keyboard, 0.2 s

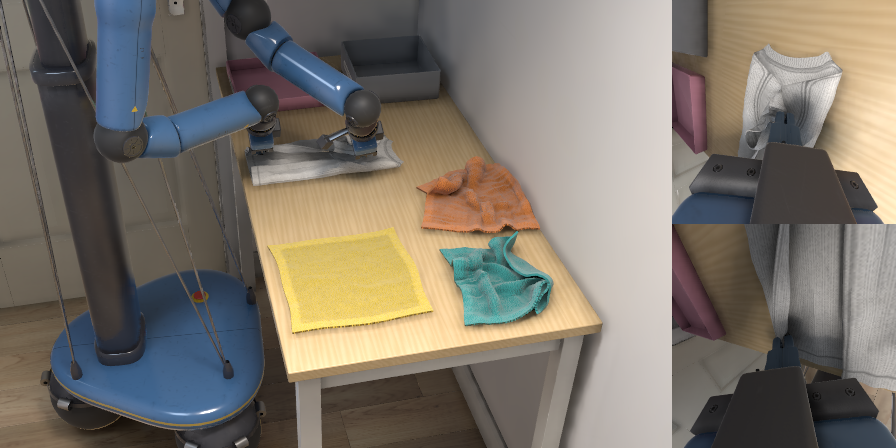R -184 1066 1731, -11 83 55, 18 56 -81, 4. L 53 1058 1703, 1 82 58, 21 56 -80, 2. Base. Camera 1093, 0 60 80, 100 0 0

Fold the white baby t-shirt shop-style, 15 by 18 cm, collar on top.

L> f2 s1 i1 z2
